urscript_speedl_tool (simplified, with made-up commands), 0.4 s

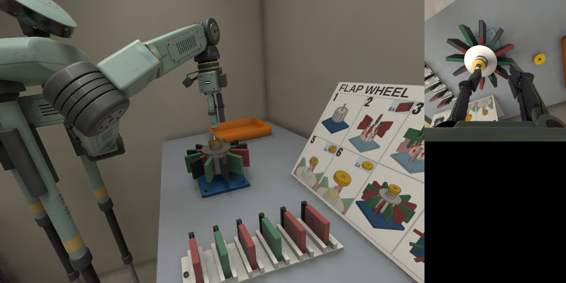R -9 153 620, 1 100 1, 23 -1 97, 56. Base. Camera 349, -5 34 94, 99 14 0

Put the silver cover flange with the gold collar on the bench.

speedl(in_tool([0.005, -0.072, 0.099, -0.01, 0.00, 0.06]), a=5)
rq_move(136)
set_base([0.000, 0.000, 0.000])
